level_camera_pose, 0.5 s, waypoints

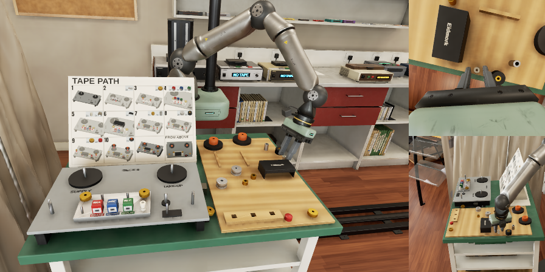R 317 473 819, -31 94 -15, -45 0 89, 27. Base. Camera 509, 2 45 89, 100 -5 0
R579618455469594485455500589027 B500500500

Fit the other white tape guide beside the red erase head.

R578621454469594485455500589027
